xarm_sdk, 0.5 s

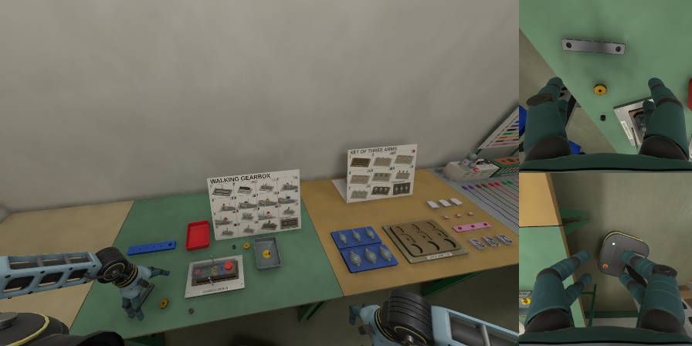R 261 -255 129, -1 0 -100, -95 -32 0, 41, tips 19 -29 131, 19 28 131, -19 28 131, -19 -29 131. L 240 424 76, 0 -10 -100, 100 -5 0, 112, tips 19 66 131, 19 -66 131, -19 -66 131, -19 66 131. Base. Camera 134 17 779, 74 15 -65, 20 -98 0
right.set_servo_cartesian([261.2, -254.5, 128.9, 179.7, 0.1, -71.4])
right.set_gripper_position(313)
right.move_thumb(18.8, -29.0, 131.3)
right.move_index(18.6, 28.4, 130.8)
right.move_middle(-18.6, 28.4, 131.2)
right.move_ring(-18.6, -29.1, 130.6)
left.set_servo_cartesian([240.4, 423.8, 75.7, 180.0, 5.7, 87.3])
left.set_gripper_position(850)
left.move_thumb(19.1, 65.8, 131.1)
left.move_index(18.6, -66.2, 131.2)
left.move_middle(-18.6, -66.0, 131.2)
left.move_ring(-18.6, 65.9, 130.9)
base.move(0.0, 0.0, 0.0)

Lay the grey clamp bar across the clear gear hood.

right.set_servo_cartesian([261.4, -254.4, 128.7, 179.7, 0.1, -71.4])
right.set_gripper_position(315)
right.move_index(18.6, 28.7, 130.9)
right.move_middle(-18.6, 28.8, 131.2)
right.move_ring(-18.6, -29.5, 130.6)
left.set_servo_cartesian([219.2, 461.6, 44.4, 180.1, 5.2, 84.1])
left.move_thumb(19.1, 65.7, 131.1)
left.move_index(18.6, -66.3, 131.0)
left.move_middle(-18.6, -66.2, 131.1)
left.move_ring(-18.6, 65.8, 131.0)
